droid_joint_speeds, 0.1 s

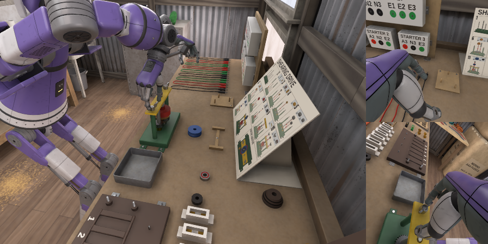R joints 145 10 -119 88 -65 106 -6, 475 -85 170, 0 0 -100, -30 -95 0, 30, tips 15 14 124, 17 76 126, 6 43 74, -10 40 66. L joints 126 87 -97 116 70 -45 77, 531 329 177, 26 -51 -82, -88 -47 0, 43, tips 15 -7 124, 15 -86 125, 7 -44 74, -10 -40 66. Torso joints 403. Base. Camera 694 -679 529, -16 80 -58, 98 19 0

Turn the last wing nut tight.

[-0.05, -0.20, 0.08, -0.12, 0.08, 0.03, 0.10, 0.65, 0.000, 0.000, 0.000, 0.000, 0.000, 0.000, 0.000, 0.000, 0.000, 0.000, 0.000, 0.000, 0.00, -0.01, 0.00, -0.01, 0.00, 0.00, 0.00, 0.55, 0.000, 0.000, 0.000, 0.000, 0.000, 0.000, 0.000, 0.000, 0.000, 0.000, 0.000, 0.000, 0.000, 0.000, 0.000, 0.00]
